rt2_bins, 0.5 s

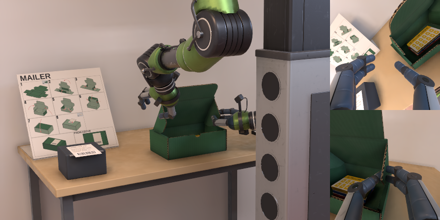R 452 -90 107, 97 22 -5, 22 -96 17, 0, tips 0 -8 144, 12 8 145, -12 6 144. L 411 159 168, 83 -9 -55, -47 -64 -61, 43, tips 0 30 145, 12 -30 147, -12 -30 147. Base. Camera -1046 836 492, 88 -43 -20, -44 -90 -3

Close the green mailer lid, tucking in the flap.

0 128 128 128 128 128 128 255 128 128 128 128 128 128 128 128 128 157 107 182 172 144 39 168 128 128 128 128 128 128 128 128 128 128 128 128
